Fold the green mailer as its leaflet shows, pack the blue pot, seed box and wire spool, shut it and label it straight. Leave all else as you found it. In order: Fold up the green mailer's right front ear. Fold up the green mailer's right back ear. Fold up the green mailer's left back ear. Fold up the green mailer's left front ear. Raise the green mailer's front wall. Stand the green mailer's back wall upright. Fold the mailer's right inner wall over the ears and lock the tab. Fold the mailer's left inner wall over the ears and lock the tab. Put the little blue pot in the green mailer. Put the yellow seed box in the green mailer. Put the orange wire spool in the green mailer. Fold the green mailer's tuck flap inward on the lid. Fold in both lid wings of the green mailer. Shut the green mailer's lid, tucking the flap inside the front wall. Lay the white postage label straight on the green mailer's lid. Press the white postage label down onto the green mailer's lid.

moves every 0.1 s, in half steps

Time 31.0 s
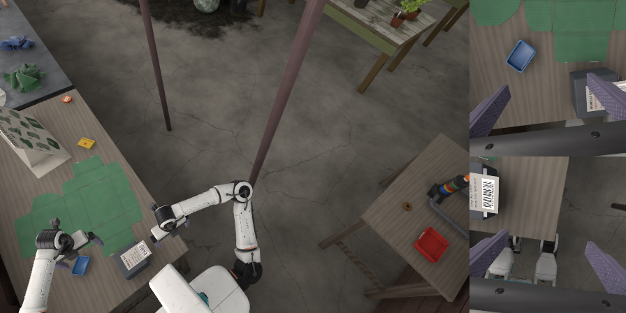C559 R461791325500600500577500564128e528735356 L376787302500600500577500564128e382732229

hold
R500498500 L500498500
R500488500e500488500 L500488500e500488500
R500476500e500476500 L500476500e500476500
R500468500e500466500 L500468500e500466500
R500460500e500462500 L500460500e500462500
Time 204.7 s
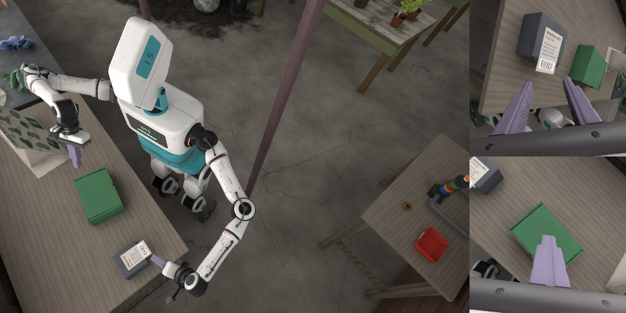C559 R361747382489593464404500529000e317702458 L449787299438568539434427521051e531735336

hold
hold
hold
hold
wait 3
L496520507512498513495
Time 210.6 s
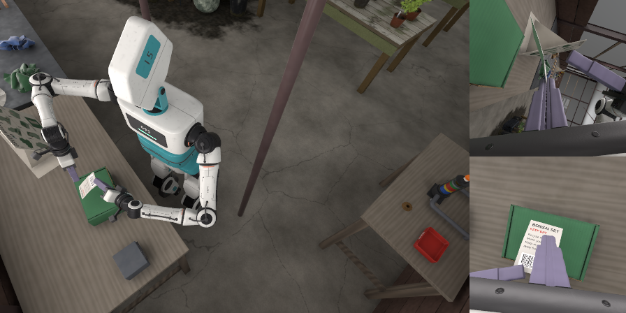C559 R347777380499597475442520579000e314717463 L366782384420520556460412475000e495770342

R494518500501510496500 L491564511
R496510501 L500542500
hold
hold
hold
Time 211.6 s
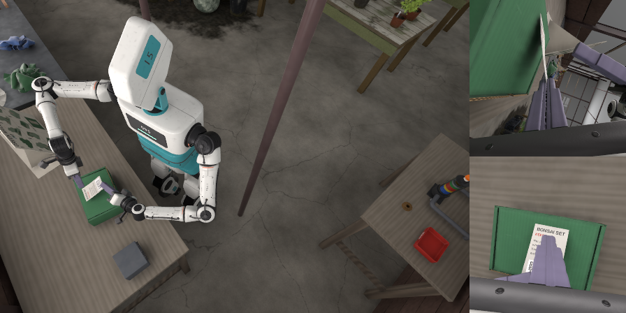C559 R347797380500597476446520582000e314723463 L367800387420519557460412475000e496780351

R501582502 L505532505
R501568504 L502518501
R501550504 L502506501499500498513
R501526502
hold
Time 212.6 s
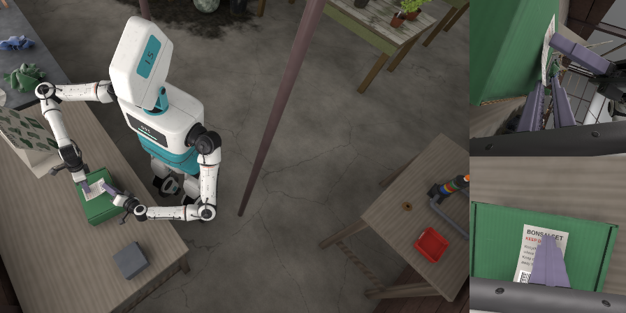C559 R347811381499597475447521582000e314729462 L368805388421520557460412475013e496782353

hold
hold
L500500500
L510496506
L522492513
R498512501500500500500 L525490516
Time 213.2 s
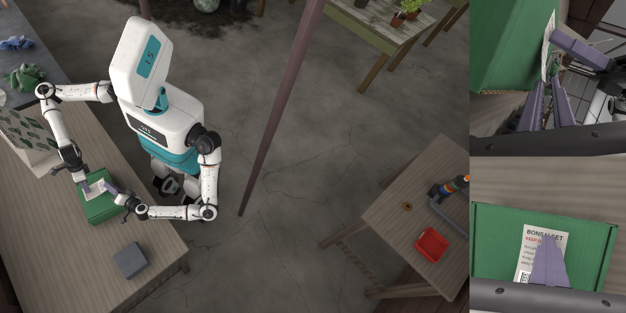C559 R347811381499597475447521582000e314729462 L371804389421520557460412475013e499781352

L526488513
L534472501496500493500
R498510501 L541456489490500486508
R498494499 L544444480487500483500
R502480501 L546438479486502481531e528406436
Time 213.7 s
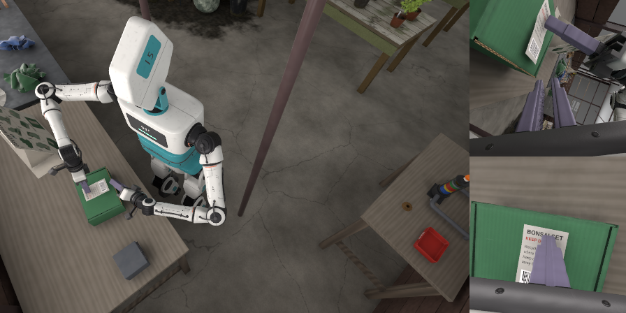C559 R347811381500597476447520582000e314729463 L381794388422530555453414481013e508769342

R529476517 L544432478486502479500
R555488533 L539430477486500479539
R540514526 L532438479488500480500
R514534513 L524452483489500484500
R501528504e500506500 L512474491495502491500
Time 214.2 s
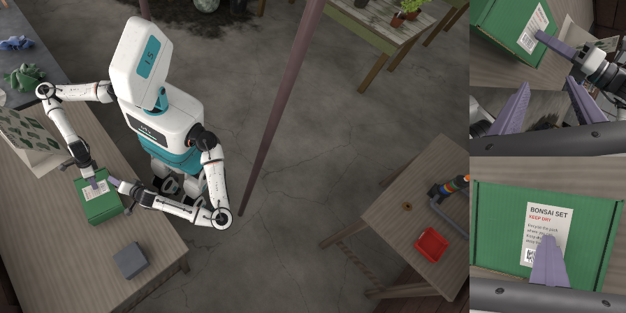C559 R355811386499597475447520582000e314730463 L390778383429549550439422491060e511747331

R498508501e499494498 L503492497499502496500
R499492498
R504478501
R529476517
R553488533
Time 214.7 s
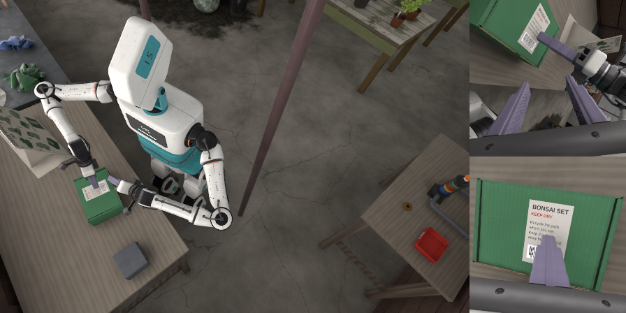C559 R358808387500597475447521582000e314728463 L391776382431552550436423492060e511746331

R540516526
R514536513
R501526504
R498502501500500500513
R495470497
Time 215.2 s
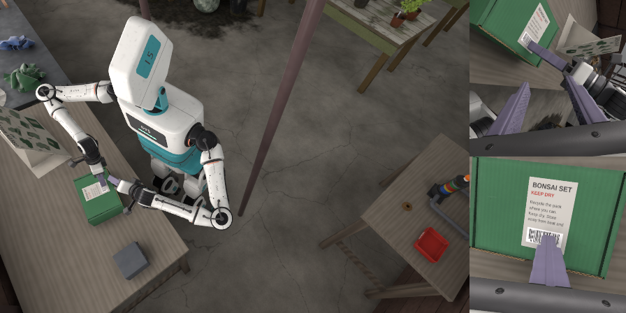C559 R363812391499597475447521582000e314731462 L391776382431552550436423492060e511746331

R492432494500500500532
R489406491
R489396491502500499524
R487394491e499450504 Le500500500
R485396492500500500517e502452506
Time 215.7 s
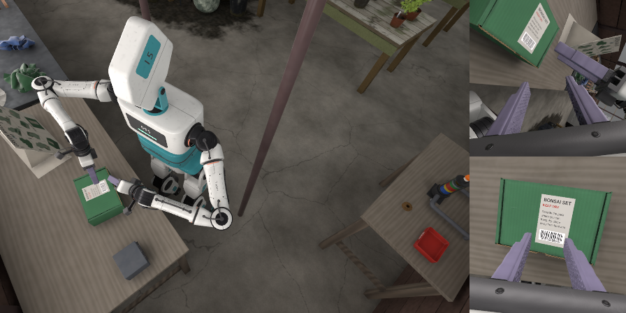C559 R360787389500597476447520582053e314720464 L391776382431552550436423492060e511746331

R487408491e501464504
R490424492e503470497
R495456495
hold
hold
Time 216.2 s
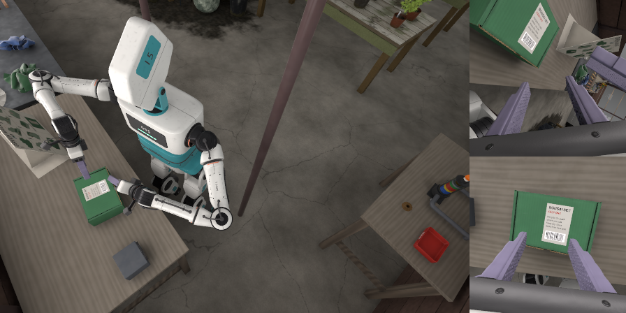C559 R358771387499597475447521582070e314713464 L391776382431552550436423492060e511746331

hold
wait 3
R500502500
hold
hold
hold
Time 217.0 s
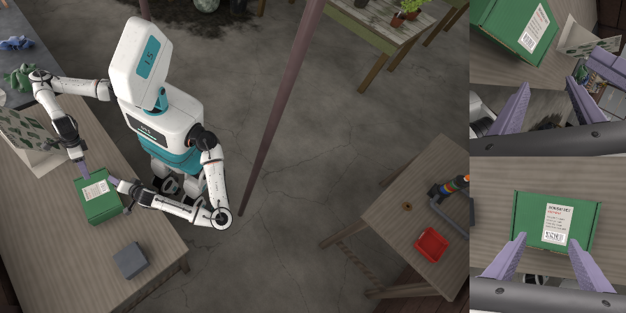C559 R358771387499597475447521582070e314714464 L391776382431552550436423492060e511746331

hold
hold
hold
hold
hold
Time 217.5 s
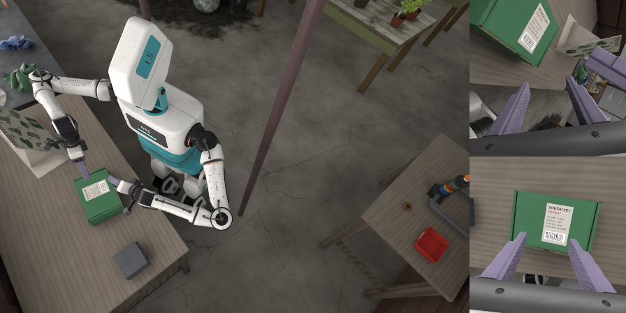C559 R358771387499597475447521582070e314714464 L391776382431552550436423492060e511746331

done
